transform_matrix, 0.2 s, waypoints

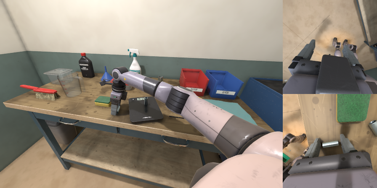R 627 -189 917, 13 18 -98, 79 -61 -1, 66. L 484 369 1061, 0 0 -100, 0 -100 0, 94. Camera 135 -48 1290, 74 -46 -49, -53 -85 0
right matrix: 0.594 0.794 0.129 0.627 0.774 -0.608 0.177 -0.189 0.219 -0.005 -0.976 0.917; gripper: 0.066
left matrix: 1.000 0.001 -0.001 0.484 0.001 -1.000 -0.001 0.369 -0.001 0.001 -1.000 1.061; gripper: 0.094

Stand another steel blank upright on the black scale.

right matrix: 0.597 0.792 0.130 0.626 0.772 -0.611 0.177 -0.189 0.219 -0.006 -0.976 0.917
